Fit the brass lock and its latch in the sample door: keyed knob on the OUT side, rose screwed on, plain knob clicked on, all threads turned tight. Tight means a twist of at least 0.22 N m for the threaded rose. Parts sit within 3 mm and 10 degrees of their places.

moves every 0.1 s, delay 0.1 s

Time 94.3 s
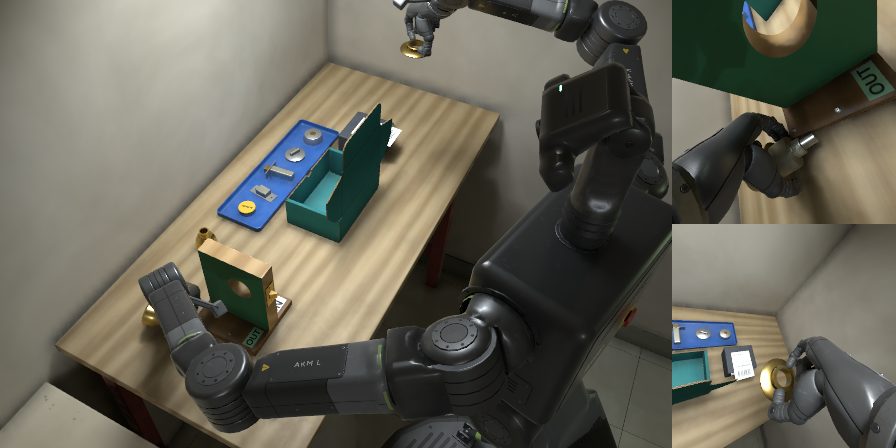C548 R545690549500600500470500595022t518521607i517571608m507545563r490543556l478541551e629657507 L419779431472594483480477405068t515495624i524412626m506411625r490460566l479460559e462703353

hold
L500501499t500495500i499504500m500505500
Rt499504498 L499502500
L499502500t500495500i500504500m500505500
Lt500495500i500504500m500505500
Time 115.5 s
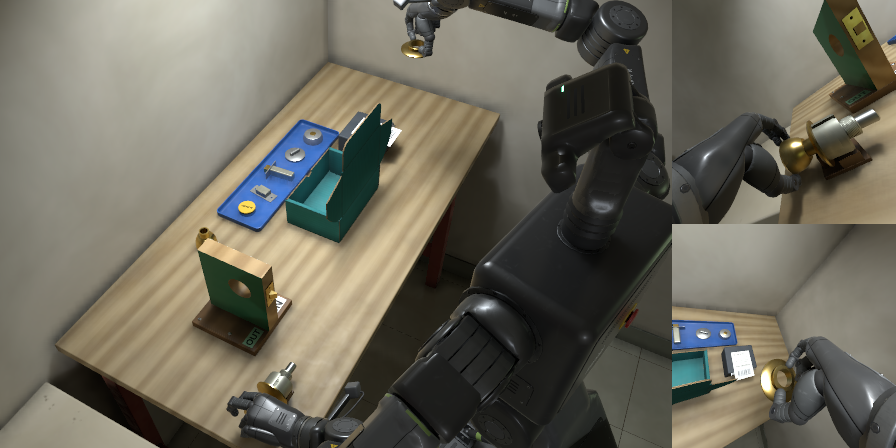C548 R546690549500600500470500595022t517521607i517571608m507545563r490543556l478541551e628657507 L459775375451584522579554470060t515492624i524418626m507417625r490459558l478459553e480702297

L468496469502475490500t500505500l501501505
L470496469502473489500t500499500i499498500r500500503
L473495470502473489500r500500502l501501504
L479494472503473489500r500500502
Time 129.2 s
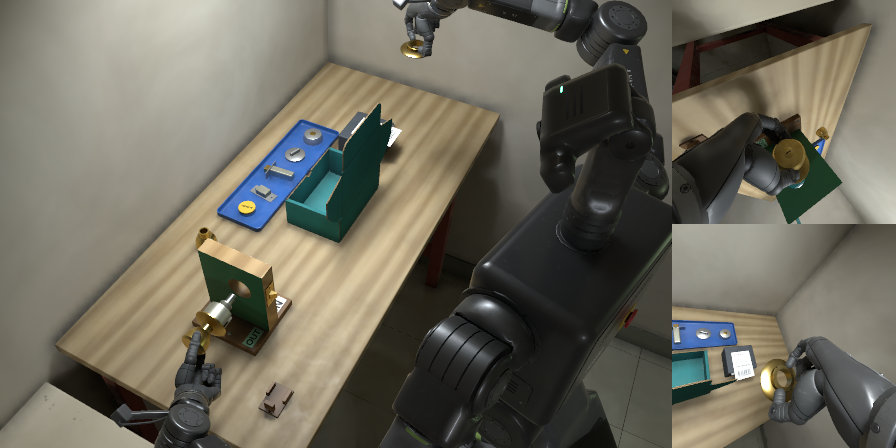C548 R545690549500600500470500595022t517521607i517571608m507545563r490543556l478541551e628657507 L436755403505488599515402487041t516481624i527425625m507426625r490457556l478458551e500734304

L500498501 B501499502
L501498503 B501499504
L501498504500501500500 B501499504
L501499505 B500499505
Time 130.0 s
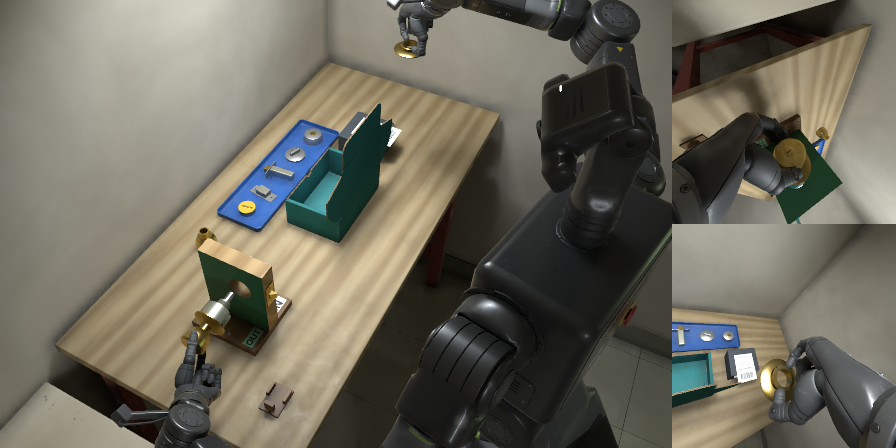C548 R541690549500600500467500595022t517521607i517571608m507545563r490543556l478541551e625657509 L435755403505488599515402487041t521482624i525424625m506427625r490457556l478458551e500734305

L502498507501502500500 B502498510
L501498508500502500500 B502498510
L501499509500503500500 B502497511
L501499509 B502497512
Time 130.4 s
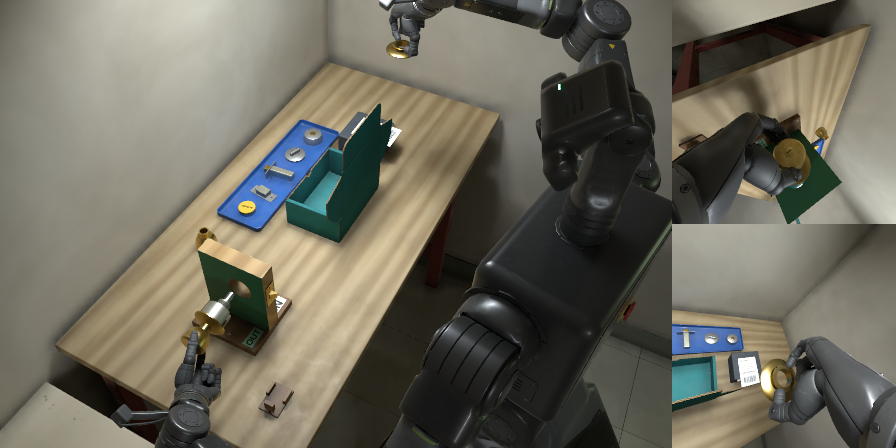C548 R536690549500600500465500594022t517521607i517571608m507545563r490543556l478541551e622657512 L435755403505488599515402487041t519482624i525424625m506427625r490457556l478458551e501735306

L502498510501503500500 B502497513
L502499511501503500500 B502497514
L502498511501503500500t503444471 B502497514
L501499511500503500500 B502497515
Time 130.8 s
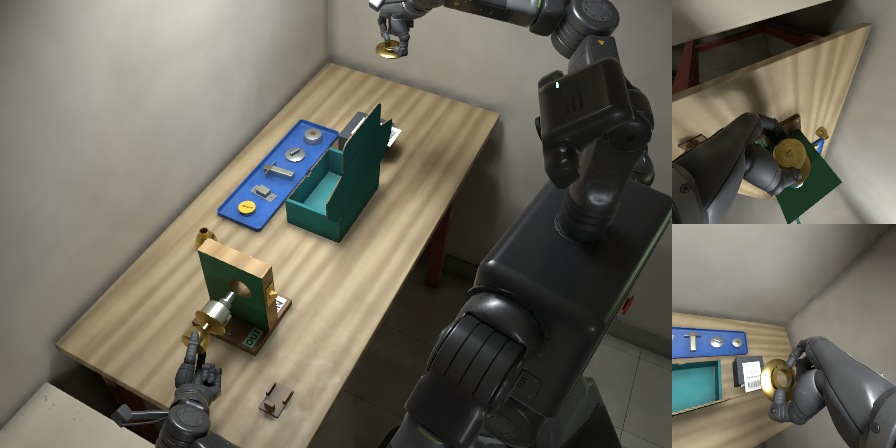C548 R530690549500600500461500592022t517521607i517571608m507545563r490543556l478541551e617657515 L435755403505487599516402487041t519482624i525424625m506427625r490457556l478458551e503736308

L502498512500503500500 B502496516
L502499513500504500500 B502496517
L502498514500504500500 B503496518
L502498515500504499500 B503496518
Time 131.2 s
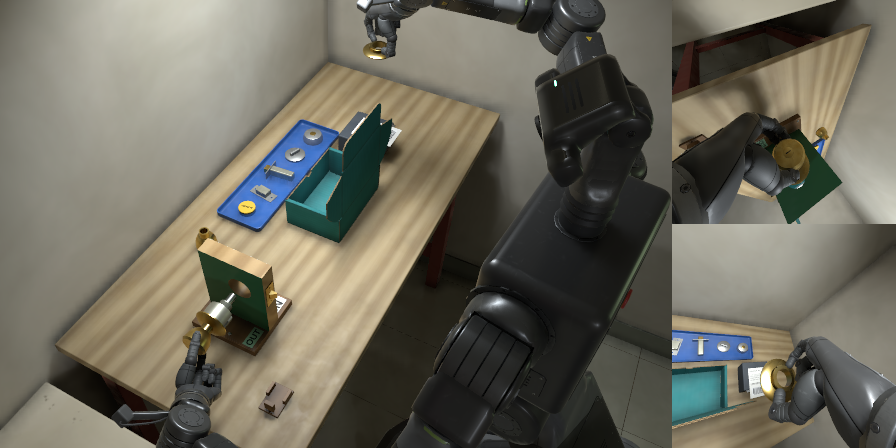C548 R523690548500600500457500590022t517521607i517571608m507545563r490543556l478541551e611657518 L436755403505488599516402487041t516481624i525424625m506426625r490457556l478458551e504736309

L502498515501504499500 B503496519
L502499515501504500500 B503496519
L502499515501504500500 B503496520
L502498515500504500500 B503495520
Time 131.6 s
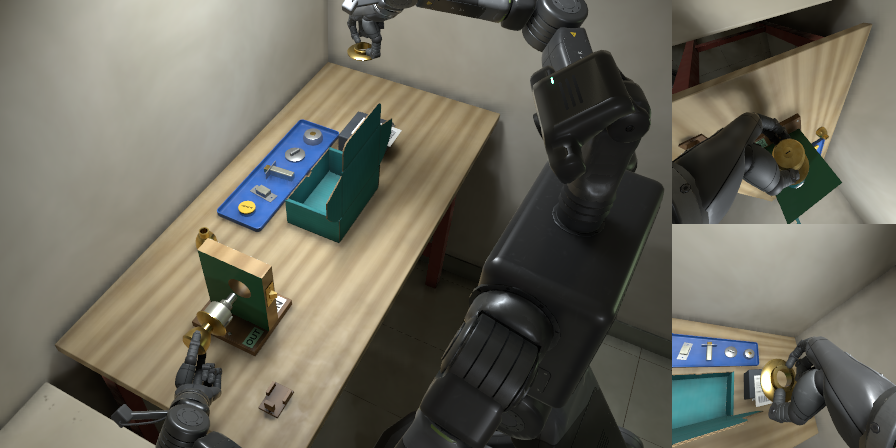C548 R514690547500600500452500588022t517521607i517571608m507545563r490543556l478541551e604657522 L435755403505487599515402487041t516481624i525424625m506426625r490457556l478458551e505737312

L503498516500505500500 B503495522
L503498517500505500500 B504495522
L502498518501505500500 B504495523
L502499518501504500500 B504495523
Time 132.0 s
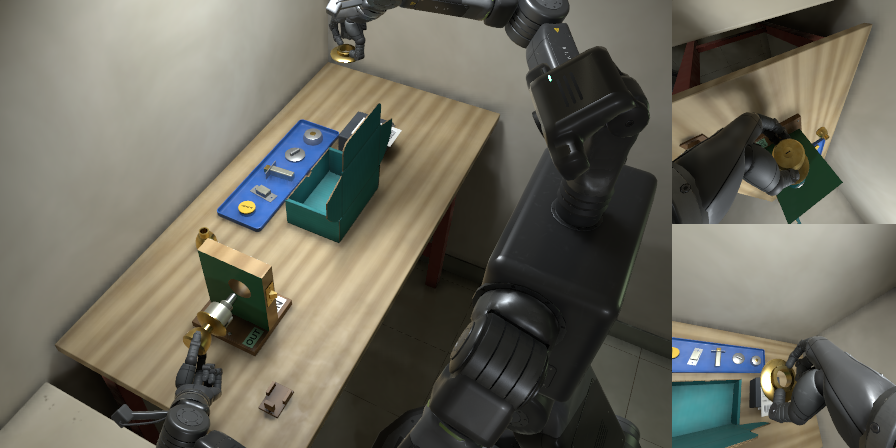C548 R505690545500600500446500584022t517521607i517571608m507545563r490543556l478541551e596657525 L436755403506487599515402487041t516481624i525424625m506426625r490457556l478458551e507737315

L502499518500504500500 B503495524
Rt499504499 L503498518500505500500 B503495523
L503498518500505500500 B504495524
L503498519500505500500 B504494524
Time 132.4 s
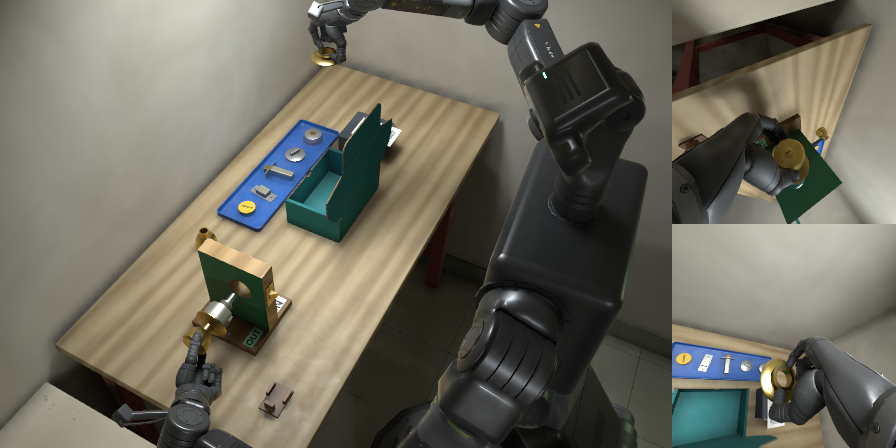C548 R494690542500600500441500580022t517521607i517571608m507545563r490543556l478541551e587657529 L436755403505488599515402487041t516481624i525424625m506426625r490457556l478458551e509738318

L502498520501505500500 B504494526
L502499520501506500500 B504494526
L503498519501506500500 B504495525
L503498520500506500500 B504494525
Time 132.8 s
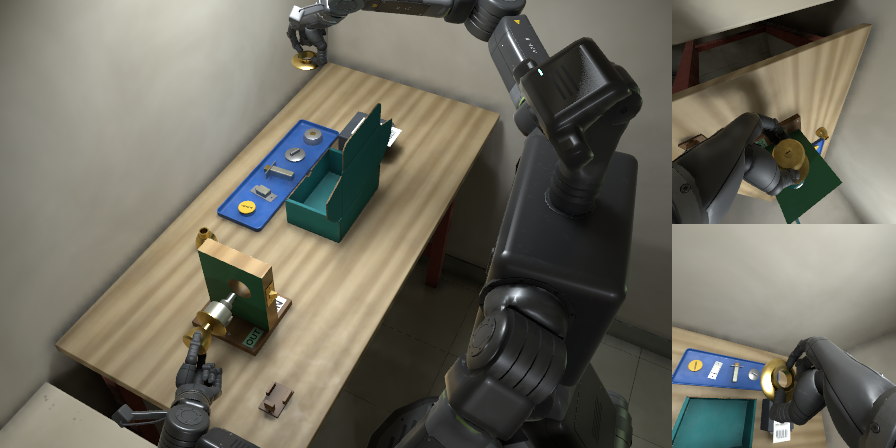C548 R483690538500600500435500576022t516521607i517571608m507545563r490543556l478541551e576657532 L435755403505487599515402487041t516481624i525424625m506426625r490457556l478458551e510738321

L503498520500505500500 B504494526
L503498520500505500500 B504494526
L503499520500505500500 B504494527
L503499520501506500500 B504494527
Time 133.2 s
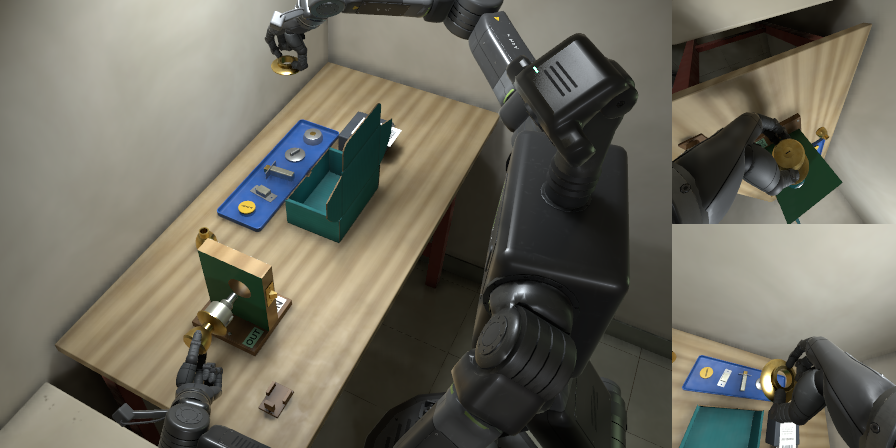C548 R473690533500600500429500571022t516521607i517571608m507545563r490543556l478541551e566657534 L436755404505488599516402487041t516481624i525424625m506426625r490457556l478458551e512737324

L503499521501506499500 B504494527
L502498521501506499500 B504495526
L503498520500505500500 B505494527
L503498520500505500500 B505494527
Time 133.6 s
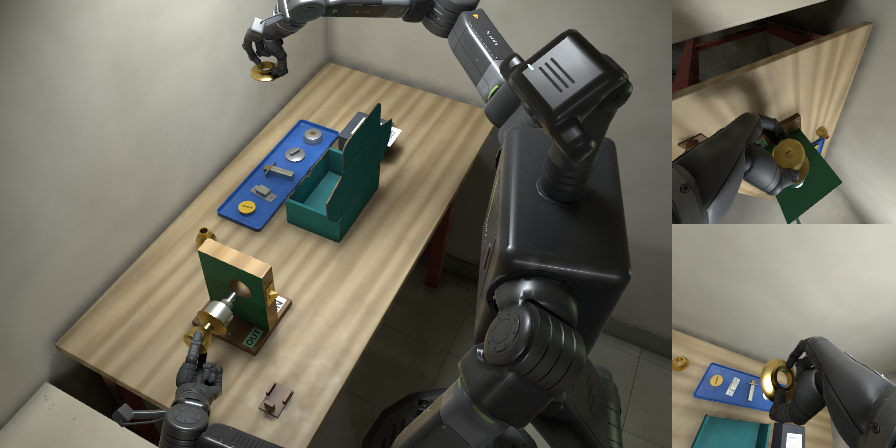C548 R462690527500600500424500565022t516521607i517571608m507545563r490543556l478541551e555657535 L436755404505487599515402487041t516481624i525424625m506426625r490457556l478458551e513737328

L503499520500505500500 B504494526
L502498521501506500500 B504494526
L503498520500506500500 B504494526
L503497520500506500500 B504494527
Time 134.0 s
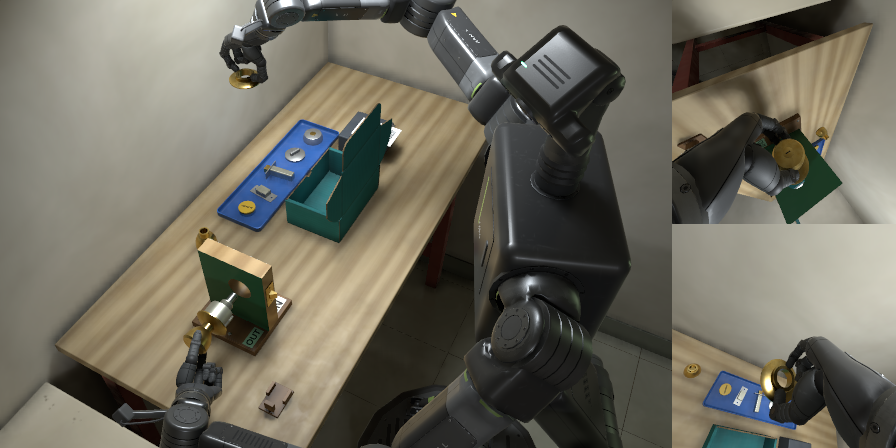C548 R452690521500600500419500559022t516521607i517571608m507545563r490543556l478541551e544657536 L436755404505488599515402487041t515481624i525424625m506426625r490457556l478458551e514736332

L503498520500505500500 B504495526
L503499520501505500500 B504494526
L503499519501506500500 B504494526
L503498519501506500500 B504494526
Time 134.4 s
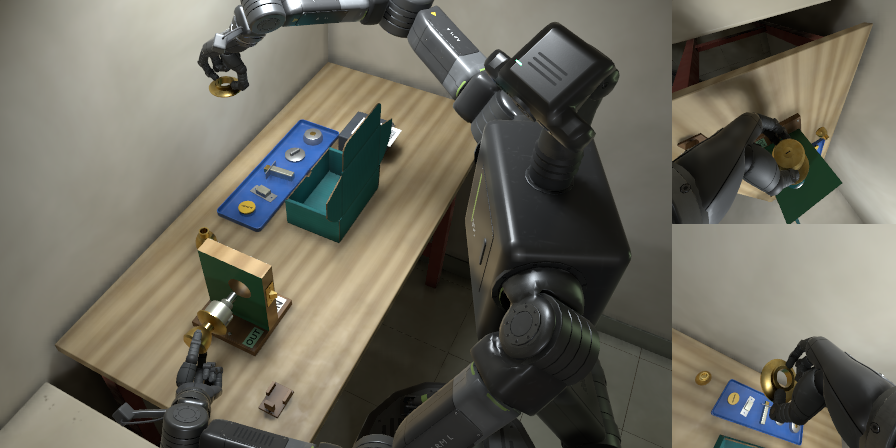C548 R442690514500600500415500553022t516521607i517571608m507545563r490543556l478541551e533657536 L436755404505487599515402487041t515481624i525424625m506426625r490457556l478458551e515734335

L503498519500505500500 B504495525
L503499519500505500500t508444471 B504495524
L503498518500505500500 B504495524
L503498518501505500500 B504494525
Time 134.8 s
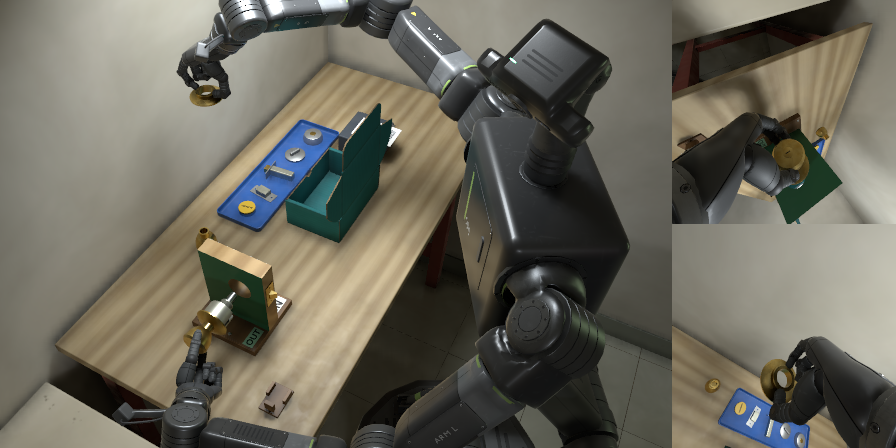C548 R434690506500600500412500547022t516521607i517571608m507545563r490543556l478541551e523657534 L436755404505488599515402487041t516481624i525424625m506426625r490457556l478458551e516733338

L502498518501505500500 B503495524
L502498518500505500500 B503495524
L503498518500505500500 B504495523
L503498516500505500500 B504495522
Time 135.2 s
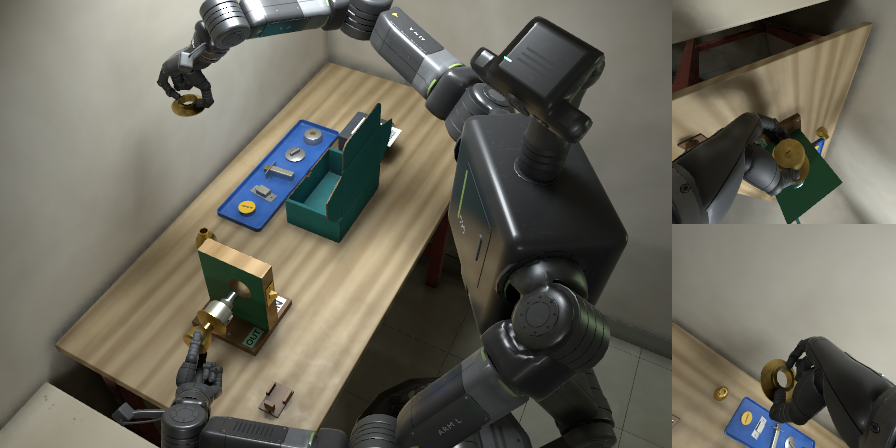C548 R427690498500600500408500540022t516521607i517571608m507545563r490543556l478541551e513657533 L436755404505488599515402487041t516481624i525424625m506426625r490457556l478458551e516731341

L503499516501505500500 B503495521
L503499515501504500500 B503495521
L503498516501504500500 B503495521
L502498515500504500500 B503496520
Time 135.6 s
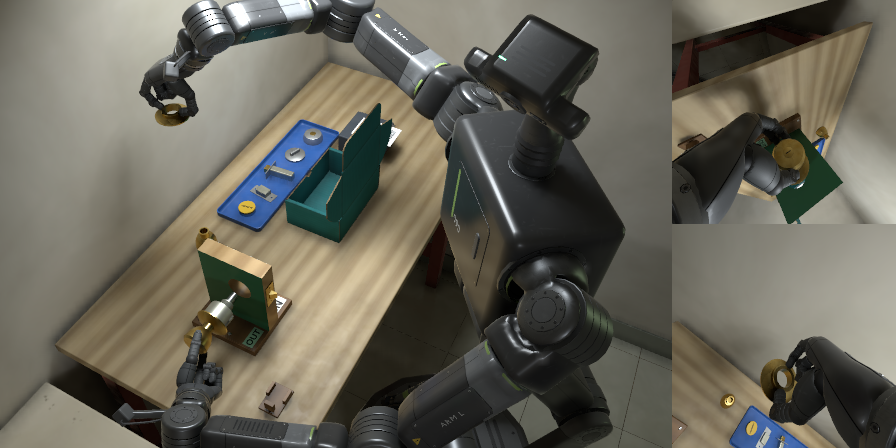C548 R420690491500600500406500535022t516521607i517571608m507545563r490543556l478541551e504657531 L436755404505487599515402487041t516481624i525424625m506426625r490457556l478458551e517730344

L502498515500504500500 B503496519
L503498513500504500500 B503496519
L503498514501504500500 B503496518
L503498513501504500500 B503496517
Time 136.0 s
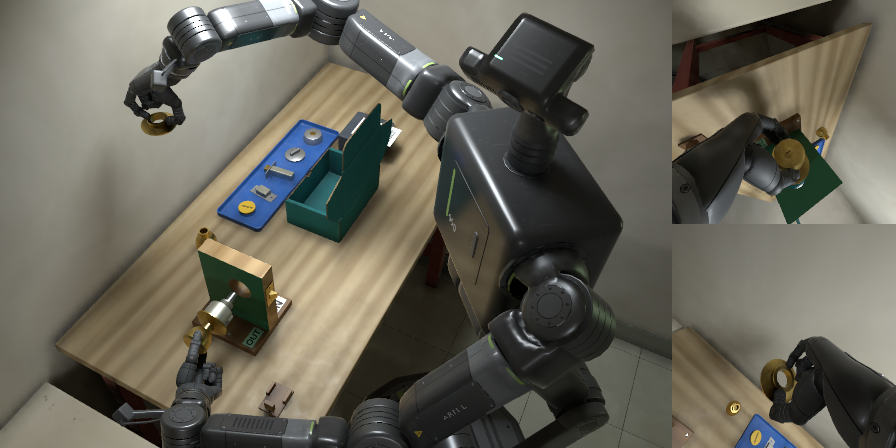C548 R415690484500600500404500530022t516521607i517571608m507545563r490543556l478541551e497657528 L436755404505488599516402487041t516481624i525424625m506426625r490457556l478458551e517728346

L503499513500503500500 B503496517
L502498512500503500500 B502496516
L502499511500503499500 B502497515
L502498510501503500500 B502497514
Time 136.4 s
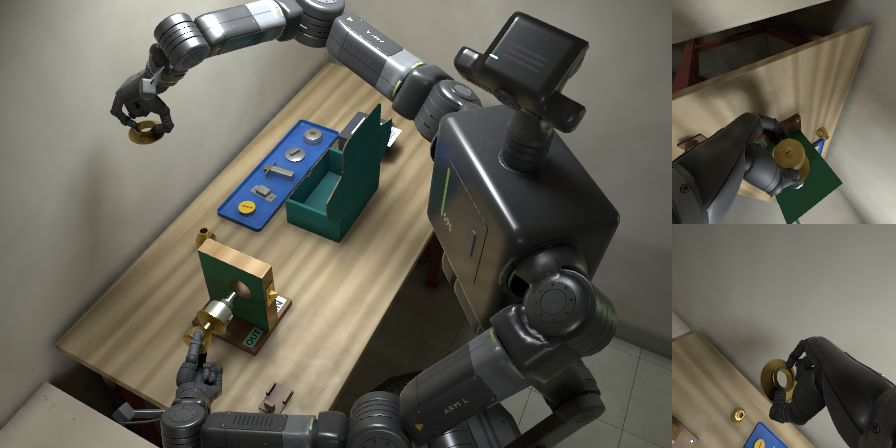C548 R411690478500600500403500525022t516521607i517571608m507545563r490543556l478541551e491657526 L436755404505488599515402487041t516481624i525424625m506426625r490457556l478458551e517727348

L502497510501503500500 B502497514
L502498509501503500500 B502497513
L502498509500503500500 B502497512
L503499509 B502498511
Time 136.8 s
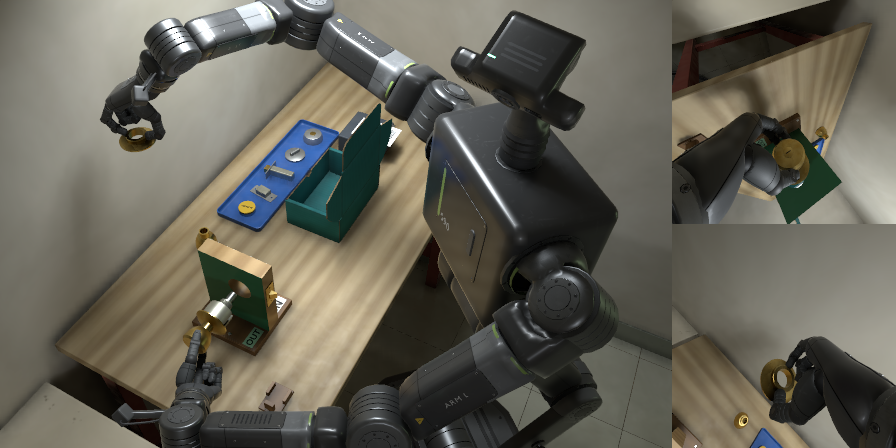C548 R408690473500600500402500521022t516521607i517571608m507545563r490543556l478541551e486657524 L436755404505487599515402487041t516481624i525424625m506426625r490457556l478458551e516726350

L502498508500502500500 B502498510
L503498507 B501498509
L502498505501502500500 B501498508
L502498506501502500500 B501498508
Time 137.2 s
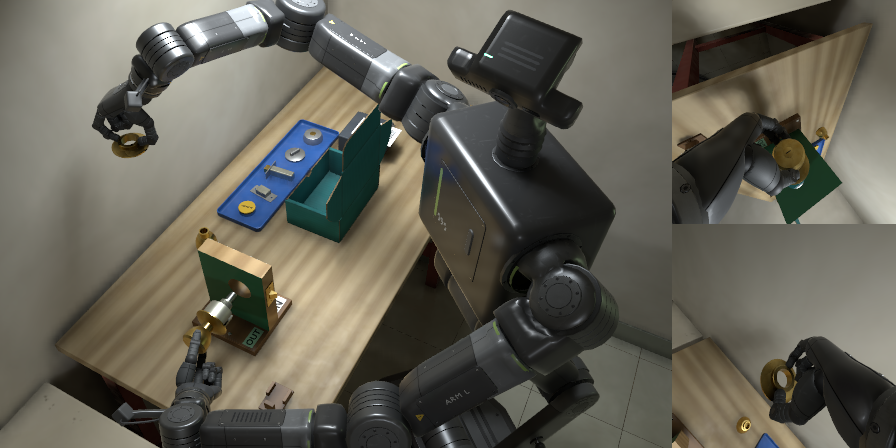C548 R405690469500600500402500519022t516521607i517571608m507545563r490543556l478541551e482657523 L436755404505488599515402487041t516481624i525424625m506426625r490457556l478458551e517725351

L502497505 B501498507
L502498504500501500500 B501499506
L502499503500501500500 B501499504
L502498502 B501499504
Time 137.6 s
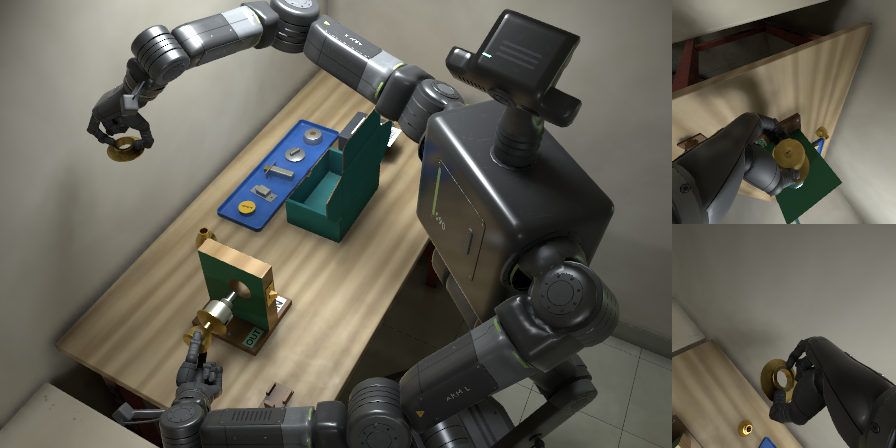C548 R404690467500600500401500517022t516521607i517571608m507545563r490543556l478541551e480657522 L436755404505488599515402487041t516481624i525424625m506426625r490457556l478458551e516724352

L502498501
Rt501504498i500495498 L502498501 B500500502
L502499501
hold
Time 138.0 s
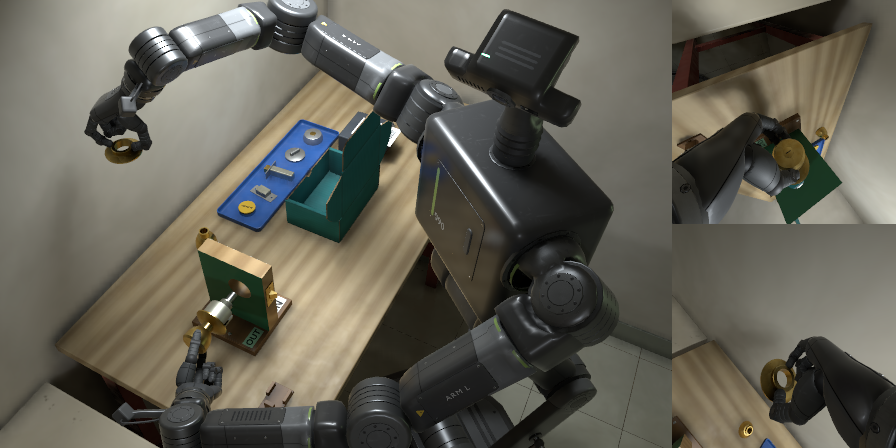C548 R404690466500600500401500516022t517521607i517571608m507545563r490543556l478541551e479657521 L436755404505488599515402487041t516481624i525424625m506426625r490457556l478458551e517724352

hold
hold
L503498501501500501500
L504498503501500502500
L507499506501499503500
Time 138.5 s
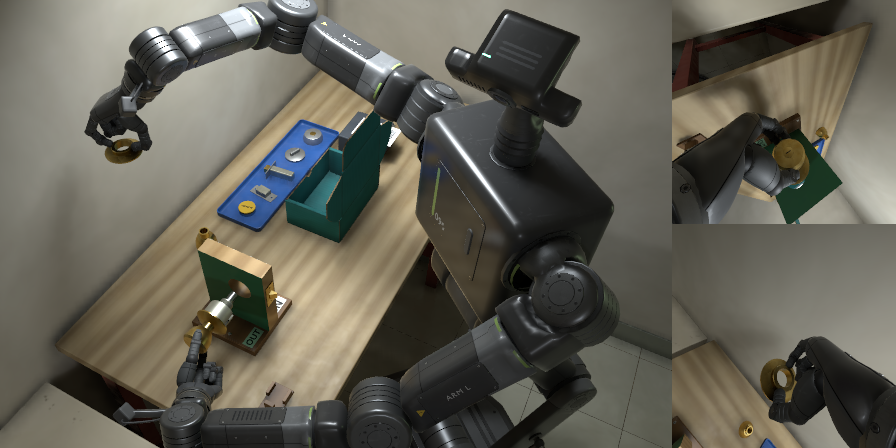C548 R404690466500600500401500516022t517521607i517571608m507545563r490543556l478541551e479657521 L436755404505487599516402487041t516481624i525424625m506426625r490457556l478458551e517726352

L508498508501499503500
L511499512501499503500
L511498515
L512499517
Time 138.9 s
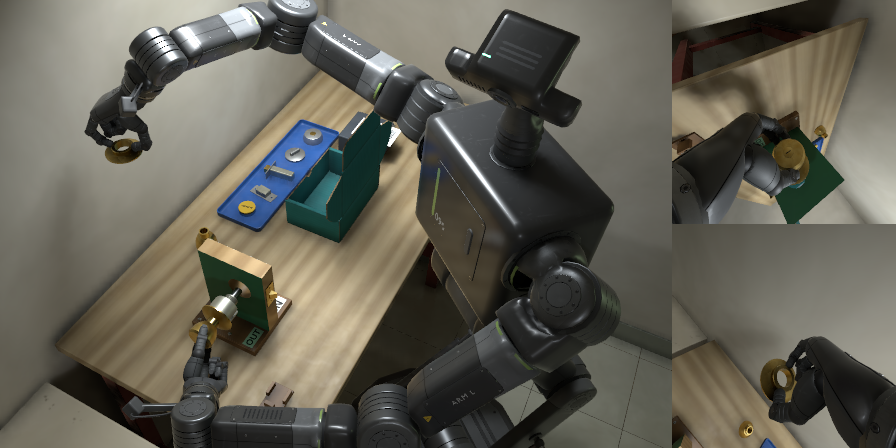C548 R404690466500600500401500516022t517521607i517571608m507545563r490543556l478541551e479657521 L439755408504487599520403486041t516481624i525424625m506426625r490457556l478458551e522731351

L510498516
L508498513
L506498509
hold
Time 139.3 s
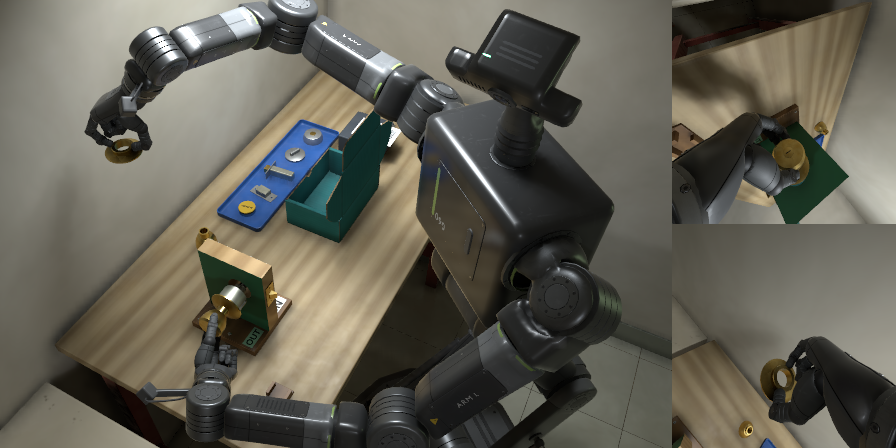C548 R404690466500600500401500516022t517521607i517571608m507545563r490543556l478541551e479657521 L442755414504487599521403486041t516481624i525424625m506426625r490457556l478458551e525734353

L503498501
hold
hold
hold
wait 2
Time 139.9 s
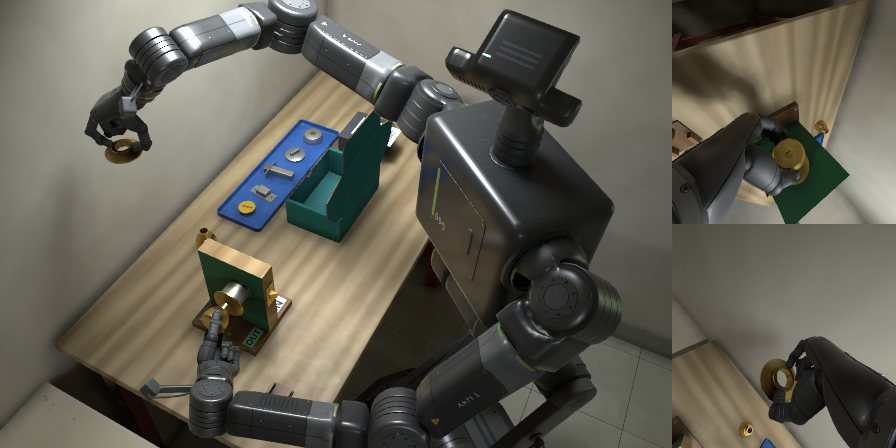C548 R404690466500600500401500516022t517521607i517571608m507545563r490543556l478541551e479657521 L443755415504487599520403486041t516481624i525424625m506426625r490457556l478458551e525735353

L502498499
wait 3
L502498500
L503498502
L504498504
L505498507
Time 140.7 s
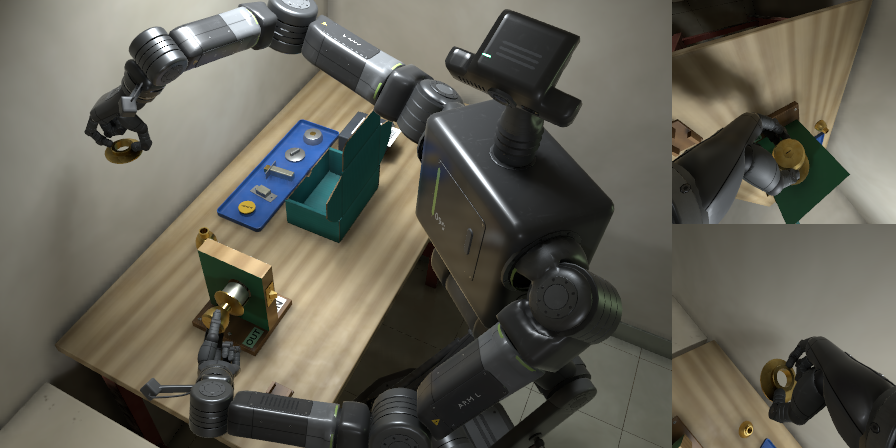C548 R404690466500600500401500516022t517521607i517571608m507545563r490543556l478541551e479657521 L443755415504487599520403486041t516481624i525424625m506426625r490457556l478458551e526735353

L506498509501500501500
L507499510
L508499511
L510499513
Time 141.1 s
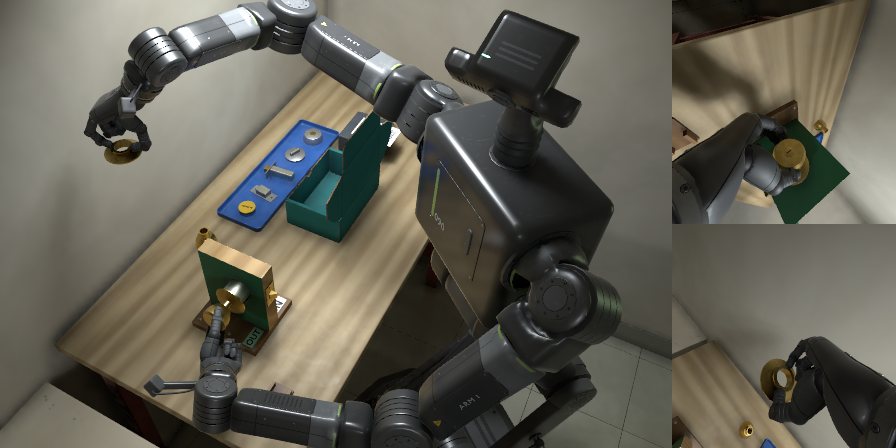C548 R403690466500600500401500516022t517521607i517571608m507545563r490543556l478541551e479657521 L443755417503487599522403486041t519482624i525424625m506427624r490457556l478458551e527737353

L510499513
L510499513m499525491
hold
Lt501445471i494535487m500521492
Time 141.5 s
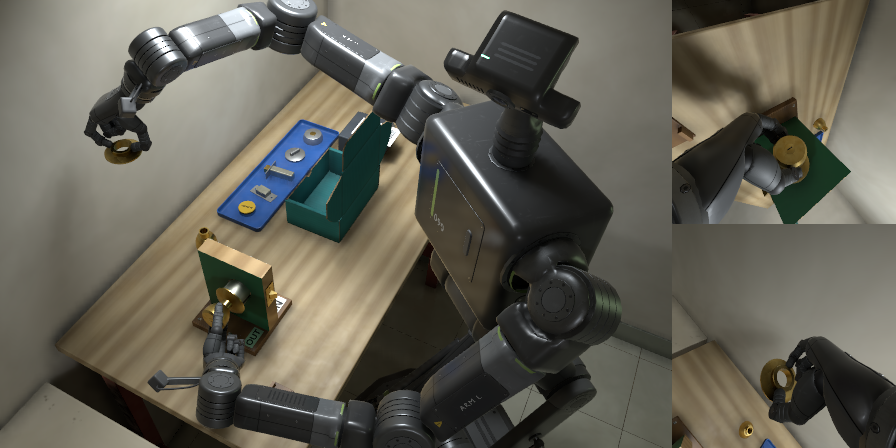C548 R404690466500600500401500516022t517521607i517571608m507545563r490543556l478541551e479657522 L445755419504487599522403486034t521478624i525425625m506431623r490457556l478458551e528738354

Lt503455473i496535486m499522493
Li499533487m499522492
Li503531489m500522492
Lt502455473i501532487m503520491
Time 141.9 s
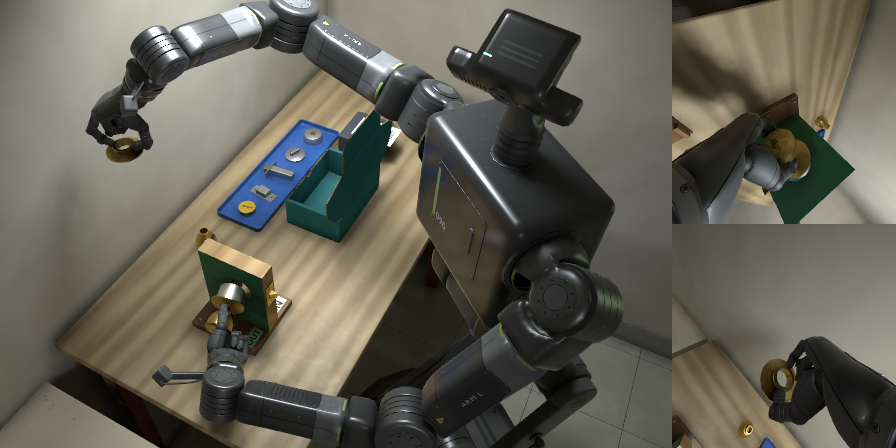C548 R404690467500600500401500517022t517521607i517571608m507545563r490543556l478541551e479657521 L446755421505487599521403486015t520467621i519432624m501442621r490457556l478458551e528738354

hold
L500497500500500500500t500455473m503517492
L500497500499501500500t500455473i498534486
L500497500498504501500i497535485m503513494
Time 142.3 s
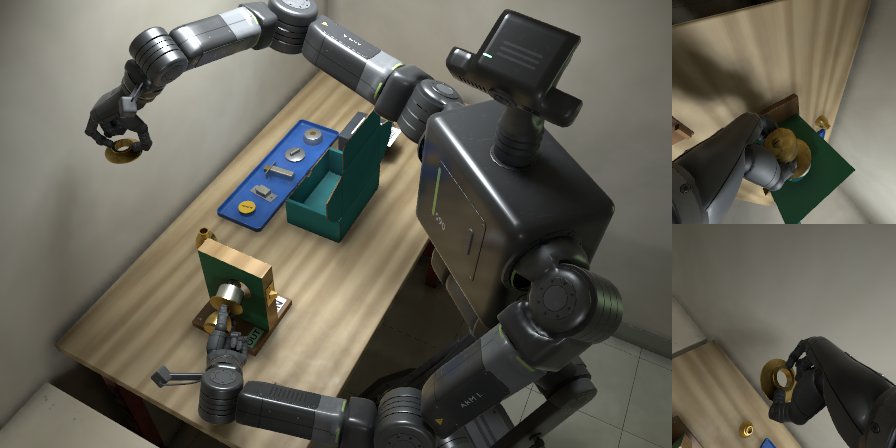C548 R404690466500600500401500516022t517521607i517571608m507545563r490543556l478541551e479657521 L446755421506487599521403486011t518466621i523432624m502448620r490457556l478458551e527737354

Rt499504498i501495498 L500496500497506502500i497533487m503508496
L499496501497507502500
L500497501496507502500e486485498
L499496501496507503500t502459474m501505497
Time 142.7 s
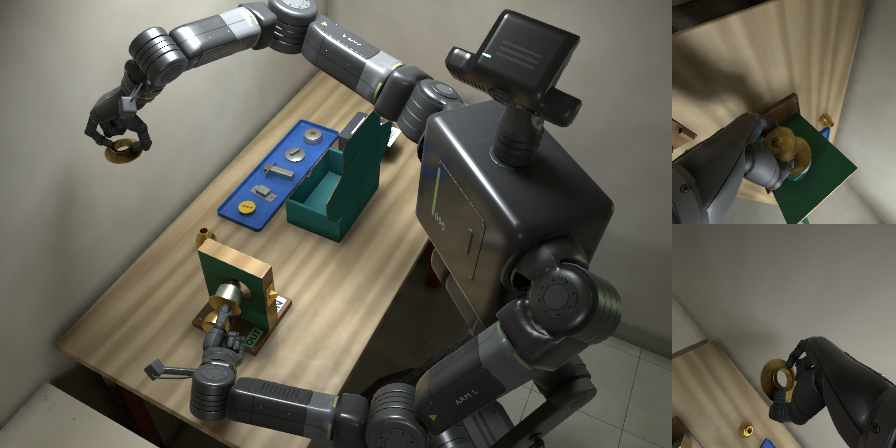C548 R404690466500600500401500516022t517522607i517571607m507545563r490543556l478541551e479657521 L446755421514491599522403488010t517464621i523430624m505449620r490457556l478458551e523733355

L499496500496507503500
L500496500496507502500i498533488m501504498e487484500
L501496500497507502500e487484499
L500496500497505502500e489486499
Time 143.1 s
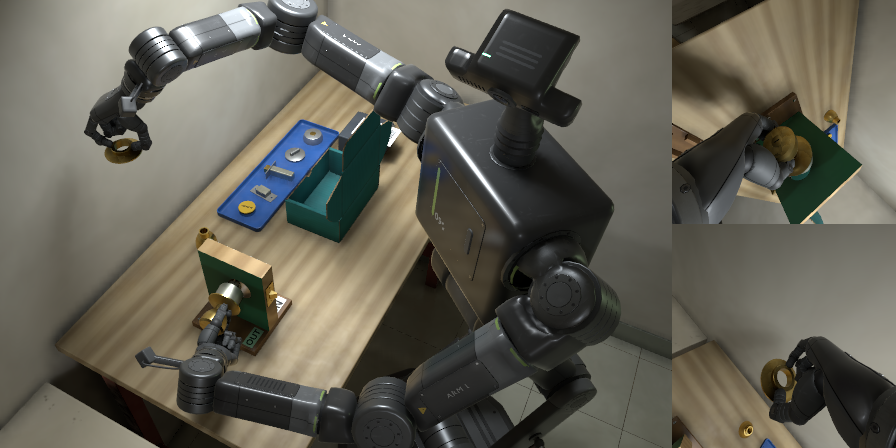C548 R404690466500600500401500516022t517522607i517571607m507545563r490543556l478541551e479657521 L446754421524497597524403492010t516464621i523431623m505448621r490457556l478458551e518727354

L500498500498503502500i496534487e492490500
L501498500499502501500
hold
Lt505460475i496536484
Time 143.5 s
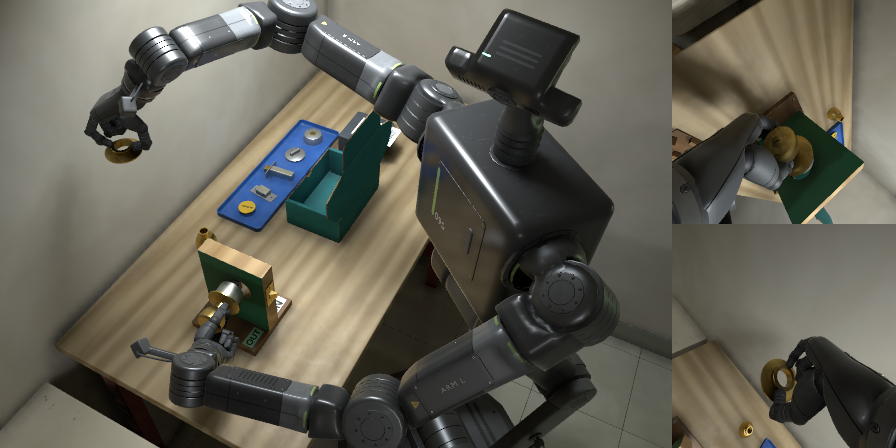C548 R404690466500600500401500516022t517522607i517571607m507545563r490543556l478541551e479657521 L445754421528500596525404493009t513463620i523431624m506447621r490457556l478458551e516724354

Lt506461476i497533486
hold
Li496535485
L502498500500500499500i497533487
